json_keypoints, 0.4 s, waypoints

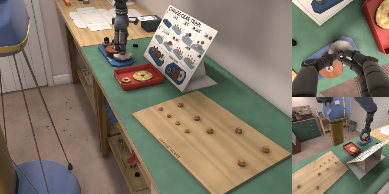R 595 149 940, 0 1 -100, -46 -89 -1, 17, tips 0 -20 176, 15 19 177, -15 19 177. Base. Camera 317 -1288 1571, 23 81 -54, 96 -27 1
{"arm": {"points": [595.3, 147.7, 1059.6, 603.3, 165.8, 939.8, 586.3, 133.1, 939.4], "thumb": [0.0, -20.1, 175.9], "index": [15.2, 19.3, 177.4], "middle": [-15.2, 19.2, 177.0]}, "base": [0.0, 0.0, 0.000]}

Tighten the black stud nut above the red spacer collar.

{"arm": {"points": [596.2, 146.4, 1060.0, 606.0, 150.6, 939.9, 584.5, 144.4, 940.0], "thumb": [0.0, -9.4, 171.9], "index": [15.2, 12.5, 174.9], "middle": [-15.2, 14.3, 175.4]}, "base": [0.1, 0.2, 0.000]}
